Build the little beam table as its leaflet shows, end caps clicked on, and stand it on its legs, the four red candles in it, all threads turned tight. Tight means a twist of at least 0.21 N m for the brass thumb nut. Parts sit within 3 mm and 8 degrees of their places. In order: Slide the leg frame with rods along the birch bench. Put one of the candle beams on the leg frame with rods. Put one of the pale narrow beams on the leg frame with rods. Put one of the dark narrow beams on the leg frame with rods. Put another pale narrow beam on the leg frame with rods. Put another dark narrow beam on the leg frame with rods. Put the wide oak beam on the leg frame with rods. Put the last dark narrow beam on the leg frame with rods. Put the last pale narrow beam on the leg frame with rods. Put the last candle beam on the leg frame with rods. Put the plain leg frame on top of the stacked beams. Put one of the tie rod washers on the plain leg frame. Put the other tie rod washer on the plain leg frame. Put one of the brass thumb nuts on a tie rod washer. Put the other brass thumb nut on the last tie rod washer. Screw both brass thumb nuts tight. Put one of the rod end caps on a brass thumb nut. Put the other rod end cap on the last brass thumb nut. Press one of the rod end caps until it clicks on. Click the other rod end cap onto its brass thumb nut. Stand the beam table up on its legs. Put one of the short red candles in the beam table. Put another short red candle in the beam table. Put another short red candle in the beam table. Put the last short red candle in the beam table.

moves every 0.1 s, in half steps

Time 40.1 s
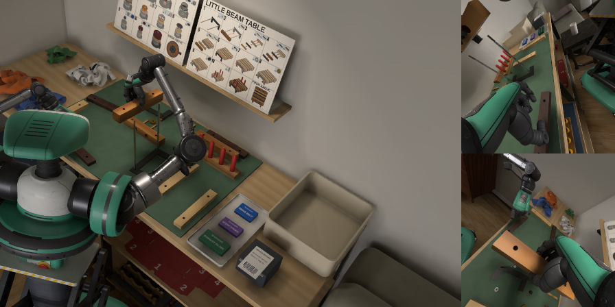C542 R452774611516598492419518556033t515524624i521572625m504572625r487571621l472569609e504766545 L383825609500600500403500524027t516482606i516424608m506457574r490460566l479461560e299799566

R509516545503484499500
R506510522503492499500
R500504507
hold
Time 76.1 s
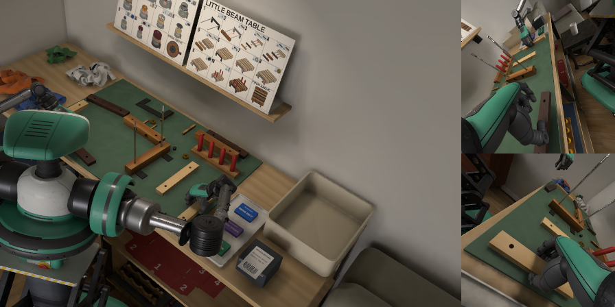C542 R517849553500600500419500559033t515524623i521572625m504572624r487571622l473571609e523775465 L383825609500600500403500524027t516482606i516424608m506457574r490460566l479461560e299798566

hold
R499494497t503537485i500476493m501488497r501493498l500497500
R499486497i500477493
R498474499t502534487i500478494m501490497
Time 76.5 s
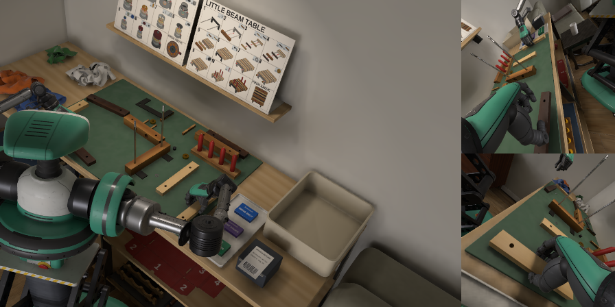C542 R517847553500600500419500559032t516524624i521571625m504571625r488570622l473568609e523774464 L383825609500600500403500524027t516482606i516424608m506457574r490460566l479461560e299798566

R500460500t501532488i499480494m500491497r500495499
R500454500t501529490i499482495m500492498
R501462498t500527491i499484496m500493498
R498478499t500525492i500485496
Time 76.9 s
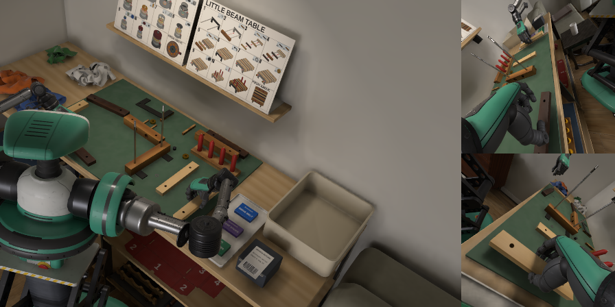C542 R517840553500600500419500559032t516524624i520571625m504571625r487570622l473568609e522774463 L383825609500600500403500524027t516482606i516424608m506457574r490460566l479461560e299798566

Rt500524493m500494498r501496499
Rt500523493
Rt499522494i500486497
hold
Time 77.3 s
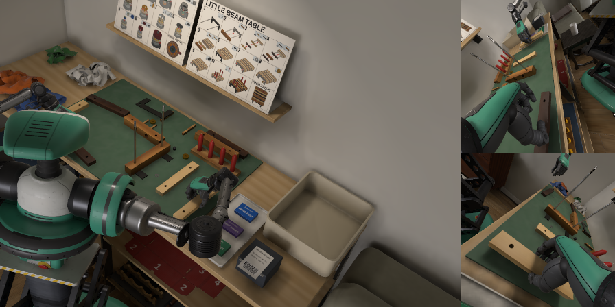C542 R517839553500600500419500559033t516523624i521571625m504571625r488570622l473568609e522773462 L383825609500600500403500524027t516482606i516424608m506457574r490460566l479461560e299798566

R500496500t499524493
R492490509
R485478521
R470458543
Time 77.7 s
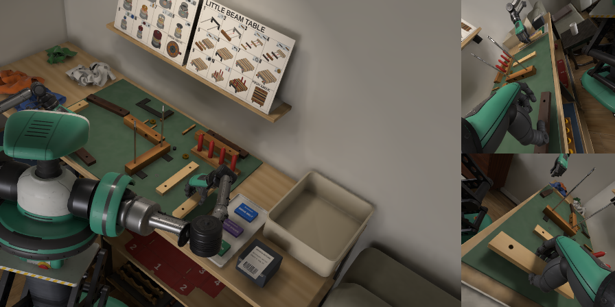C542 R515837556500600500419500559033t515523624i521570625m504571625r488570622l473568609e523774464 L383825609500600500403500524027t516482606i516424608m506457574r490460566l479461560e299798566

R460436560t501526492i499486496
R451420571
R452410574
R455402573
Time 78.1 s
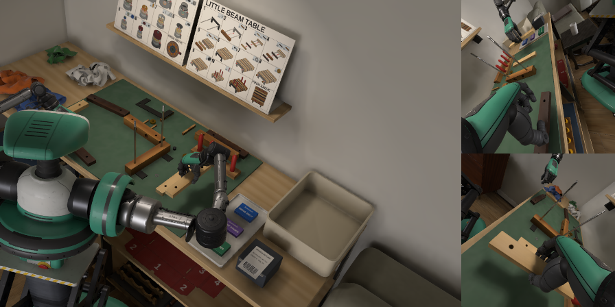C542 R506821570500600500419500559033t515523624i521570625m504571625r488570622l473568609e526778474 L383825609500600500403500524027t516482606i516424608m506457574r490460566l479461560e299798566

R457400572499500502500
R456398571
R454400570m501493498r500496499
R452400569e495508615
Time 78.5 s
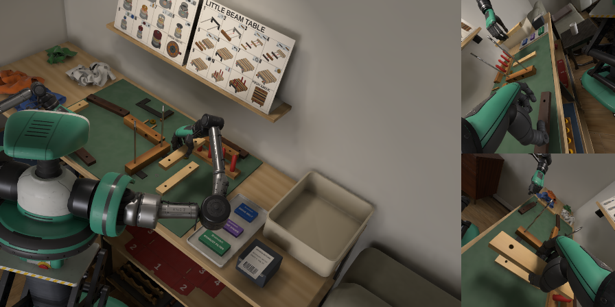C542 R497801585499600499419500559033t515523624i521570625m504571625r488570622l473568609e529783494 L383825609500600500403500524027t516482606i516424608m506457574r490460566l479461560e299798566

R449402570e485496616
R441406572502500501500e475484617
R434416572e465478619
R426430575e457472607
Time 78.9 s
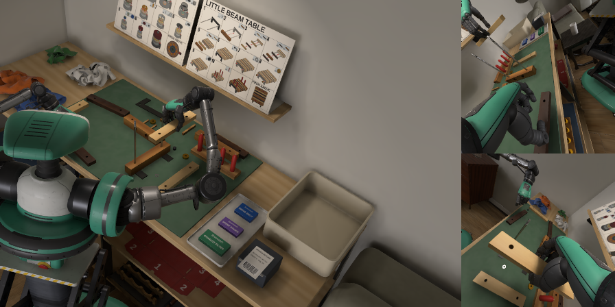C542 R486783599498600499419499559033t515523624i521570625m504571625r488570622l473568609e524781518 L383825609500600500403500524027t516482606i516424608m506457574r490460566l479461560e299798566

R417442574500500500500
R407462571
R404482564
R412502555
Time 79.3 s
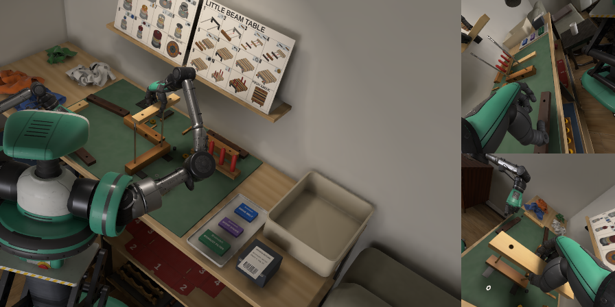C542 R468777613498600498419500559033t515523624i521570625m504571625r488570622l473568609e514776537 L383825609500600500403500524027t516482606i516424608m506457574r490460566l479461560e299798566

R426512542
R449514528
R469510517
R485506505
